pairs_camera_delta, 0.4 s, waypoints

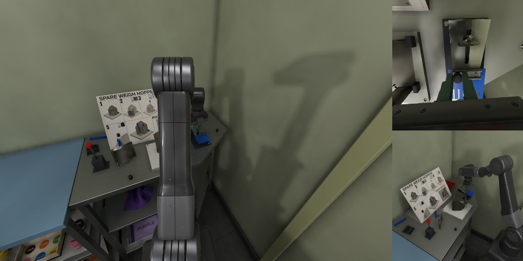R 6 10 871, 0 81 59, 89 -27 37, 17. Base. Camera 601, 0 -81 -59

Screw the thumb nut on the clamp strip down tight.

position x=+0 y=+1 z=+1 rotation rx=-0.1 ry=+10.4 rz=+7.6 grip=+15 | base forward=+0 left=+0 turn_left=+0.0
